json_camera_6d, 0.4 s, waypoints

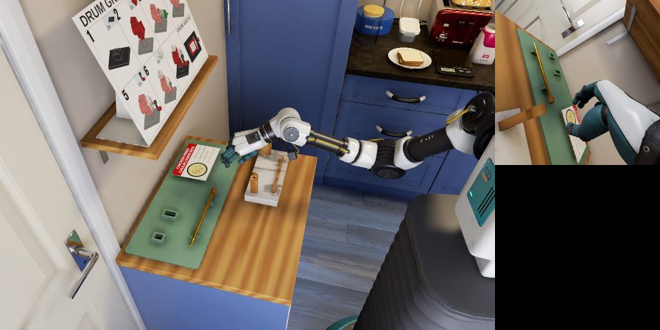R -43 -10 1238, -45 50 74, -82 10 -56, 37, tips 15 21 124, 24 72 125, 7 73 125, -10 40 66, -21 39 60. Base. Camera 979, 0 -72 -70
{"arm": {"position": [-0.043, -0.010, 1.238], "rotation": [0.355, 0.861, -0.363, -0.821, 0.101, -0.562], "gripper": 0.037, "thumb": [0.015, 0.021, 0.124], "index": [0.024, 0.072, 0.125], "middle": [0.007, 0.073, 0.125], "ring": [-0.010, 0.040, 0.066], "little": [-0.021, 0.039, 0.060]}, "base": [0.000, 0.000, 0.000]}

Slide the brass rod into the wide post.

{"arm": {"position": [-0.096, 0.062, 1.204], "rotation": [-0.048, 0.780, -0.624, -0.923, -0.273, -0.271], "gripper": 0.037, "thumb": [0.015, 0.021, 0.124], "index": [0.024, 0.072, 0.125], "middle": [0.007, 0.073, 0.125], "ring": [-0.010, 0.040, 0.066], "little": [-0.021, 0.039, 0.060]}, "base": [0.000, 0.000, 0.000]}
